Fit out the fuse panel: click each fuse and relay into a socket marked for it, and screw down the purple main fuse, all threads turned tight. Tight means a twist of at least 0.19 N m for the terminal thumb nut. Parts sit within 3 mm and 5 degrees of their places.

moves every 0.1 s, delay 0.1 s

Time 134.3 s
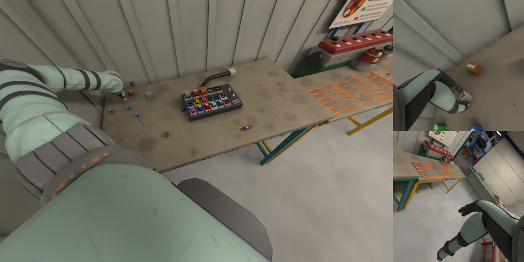C557 R647548234500600500586500550081t513490603i518589604m503590605e595506155 L392631392500600500570500428013t513479605i512444606m506463562e395544315

Lt500495500i501506500
Lt500495500i501506500
Lt500495500i501506500
Lt500498499i500503499
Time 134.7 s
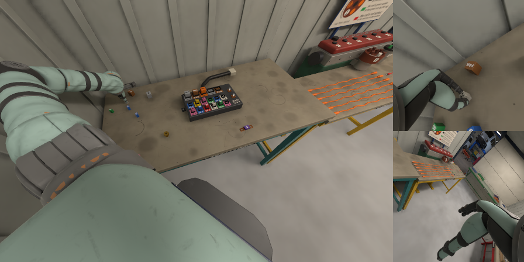C557 R647548234500600500586500550081t513490603i518589604m503590605e595506155 L392631392500600500570500428004t513474605i513451606m506463562e394545316

Lt501493498i501508497m500500499
Lt501487496i502513495m500500497
Lt501485495i502513494
L500497500t501485495i502514495m500500497
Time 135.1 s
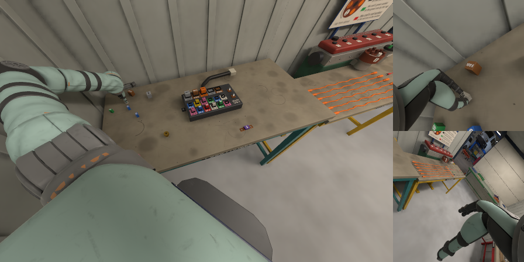C557 R647548234500600500586500550081t513490603i518589604m503590605e595506155 L392631392500600500570500428003t513473605i513453606m506463561e395545315

L500489499m500500497
L501479499
L505469499i503515494m500500497
L513464499500502500500
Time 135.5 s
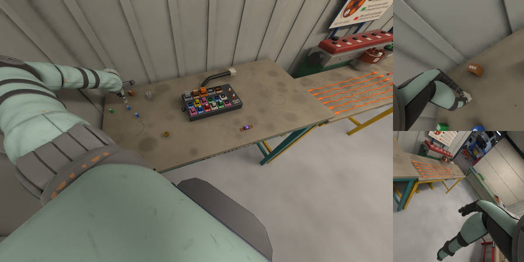C557 R647548234500600500586500550081t513490603i518589604m503590605e595506155 L392627392500600500570500428002t512472604i513452606m506463557e395541315

L528471499500504500500
L543482499500504500500t502486495m500500498
L549489499500504500500
L551493499500505500500
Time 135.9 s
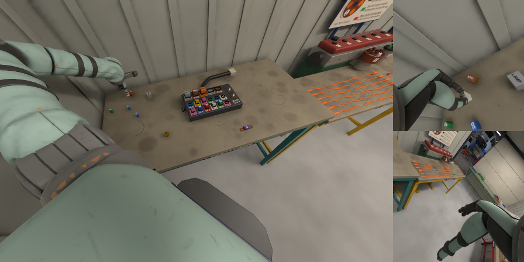C557 R647548234500600500586500550081t513490603i518589604m503590605e595506155 L404616392500600500566500425002t512472604i515453606m506463555e397531316

L551494499500505499500t503486495m500499498
L551494499500505499500
L551494498500505500500
L551494498500505500500
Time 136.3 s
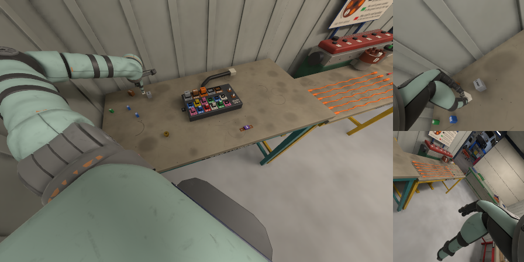C557 R647548234500600500586500550081t513490603i518589604m503590605e595506155 L427613392500600500560500420002t512472604i515453606m506462553e398541319

L552494499500505500500
L552494499500504500500t504486496
L551495498500504499500
L551496498500505499500
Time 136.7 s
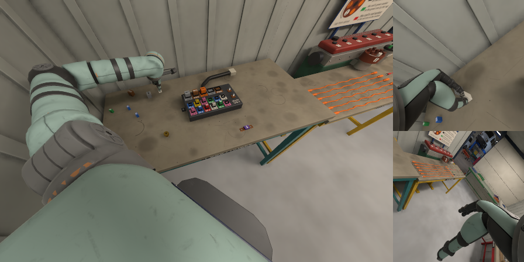C557 R646548234500600500586500550081t513490603i518589604m503590605e595506155 L450611392499600500555501416002t512472604i515453606m506462552e405554327

L550497498500505500500
L550498498500505500500
L551499498500505500500
L551499499500505500500
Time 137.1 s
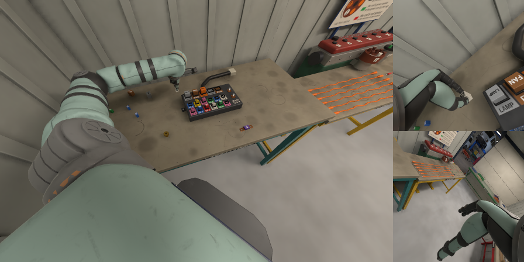C557 R646548234500600500586500550081t513490603i518589604m503590605e595506155 L473610391500600500548500412002t514473605i515453606m506462552e419564335

L551498499500505499500
L550498498501505499500
L550499498501505499500
L550499498500504499500
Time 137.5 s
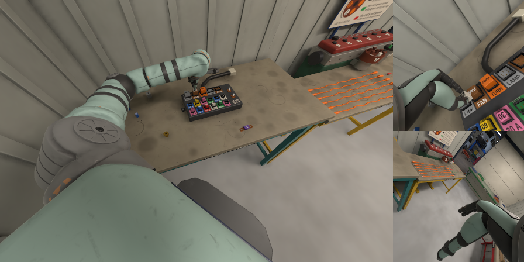C557 R646548234500600500586500550081t513490603i518589604m503590605e595506154 L496610391500600500542500409002t514473605i515453606m506462552e437570341

L550498498500504500500
L549499498500505500500
L545500499501505499500
L538502499501504499500
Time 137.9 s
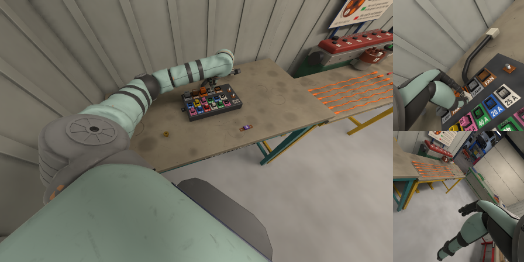C557 R646548234500600500586500550081t513490603i518589604m503590605e594506154 L519610391499600499535500406002t514473605i515453606m506462552e457572342

L528505499500503499500
L517508499500502499500
L507505499
hold
